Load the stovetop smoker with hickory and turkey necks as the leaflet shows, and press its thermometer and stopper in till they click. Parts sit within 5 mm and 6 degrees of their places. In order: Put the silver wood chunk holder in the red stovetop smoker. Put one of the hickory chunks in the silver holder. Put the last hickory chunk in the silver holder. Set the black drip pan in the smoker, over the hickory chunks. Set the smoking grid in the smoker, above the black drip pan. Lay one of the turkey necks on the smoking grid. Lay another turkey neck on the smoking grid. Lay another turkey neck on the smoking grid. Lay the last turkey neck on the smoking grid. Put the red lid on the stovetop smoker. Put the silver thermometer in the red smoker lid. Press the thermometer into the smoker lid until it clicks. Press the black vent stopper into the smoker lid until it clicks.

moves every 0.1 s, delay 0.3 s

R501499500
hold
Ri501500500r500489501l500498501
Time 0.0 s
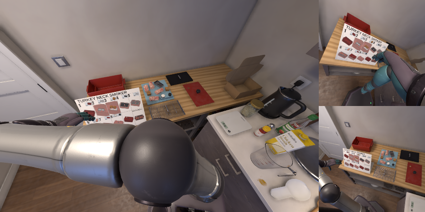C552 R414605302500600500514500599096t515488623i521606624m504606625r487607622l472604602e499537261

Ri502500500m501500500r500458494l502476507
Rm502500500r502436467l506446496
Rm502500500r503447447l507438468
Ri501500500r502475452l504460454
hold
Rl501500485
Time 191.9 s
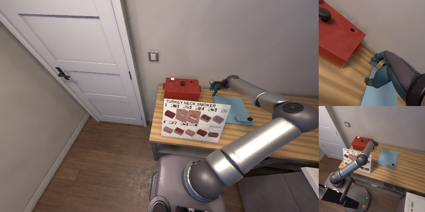C553 R611656406500600500512500599048t515515625i524578626m506578625r490540566l479539559e608572295

R566511459
R565512459e521531466
R565512459500501500500e519532468
R565512459e517534472
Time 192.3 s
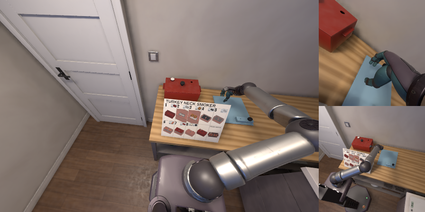C553 R631659393500600500512500599048t515515625i524578626m506578625r490540566l479539559e617579283

R565511459
R565511459
R564511459
R563511460
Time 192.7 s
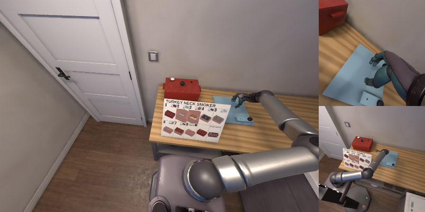C553 R651663381500600500513500599048t515515625i524578626m506578625r490540566l479539559e623588273

R559511462
R550509467
R539507474e502521501
R524504483e501515501
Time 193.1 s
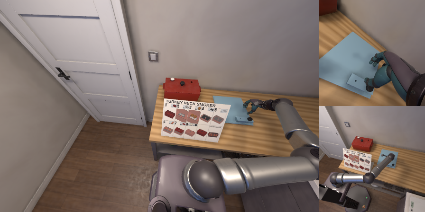C553 R671667369500600500513500599048t515515625i524578626m506578625r490540566l479539559e626597268

Re501509502
hold
hold
hold
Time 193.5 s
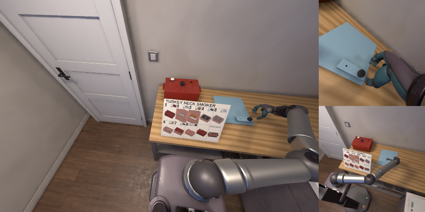C553 R684669361499600500513500599048t515515625i524578626m506578625r490540566l479539559e626604267

hold
hold
hold
R498498500
R497498500
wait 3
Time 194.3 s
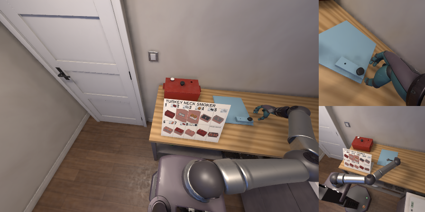C553 R686670360500600500513500599048t515515625i524578626m506578625r490540566l479539559e627605268

R493502500
R488506501
R487512501
R491516501
R495522500
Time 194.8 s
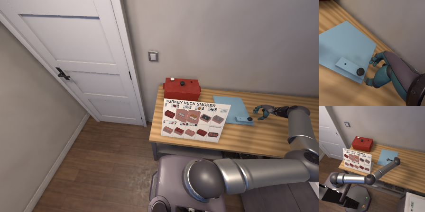C553 R685670360500600500513500599048t515515625i524578626m506578625r490540566l479539559e627605267

R497527500
R498528499
R499525499
R499517499
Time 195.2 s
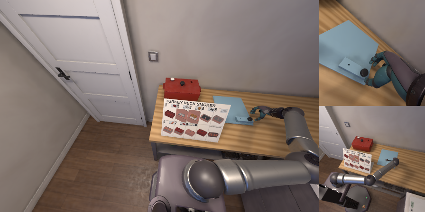C552 R682674361500600500513500599048t515515625i524578626m506578625r490540566l479539559e627606266

R499509499
hold
Rt500506500i500493500m500494500
Rt500512500i500487500m500488500
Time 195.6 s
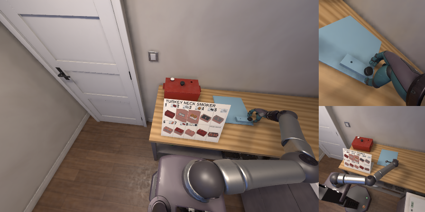C553 R682682361500600500513500599048t515515625i524578626m506578625r490540566l479539559e627610267

Rt500512500i500487500m500488500
Rt500511500i500487500m500488500
Rt500510500i500493500m500494500
Rt500505499i499495499m500497499
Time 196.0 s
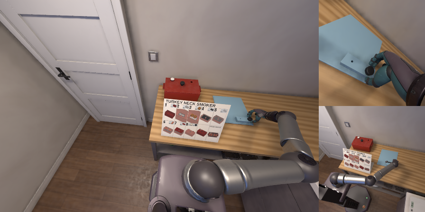C553 R682683361500600500513500599038t515520625i524572626m506573626r490540566l479539559e627611267

Rt501517494i498491496m500493496r500500497l500500498
Rt503528489i497485494m500487493
Rt504531487i497483493m499486493r500500497l501500497
Rt504531488i497482494m499484494r500500497l501501497
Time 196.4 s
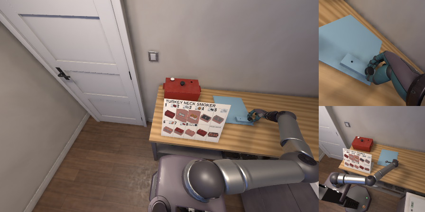C553 R682683361500600500513500599024t515526626i525565627m506566626r490540566l479539559e627610267

Rr500500497
Rr500500497l500500498
Rm500484493r500500497l500500498
hold
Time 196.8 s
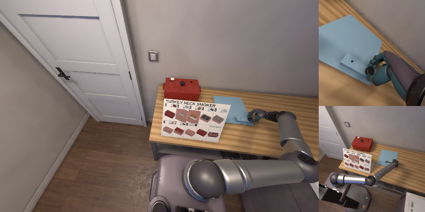C553 R682683361500600500513500599022t515528624i524564626m506565625r490540563l479539556e627611267

Rr500501497l500501498
R499497499
R498487500e499496497
R496475501500501499500r500501498l500501499e500489495
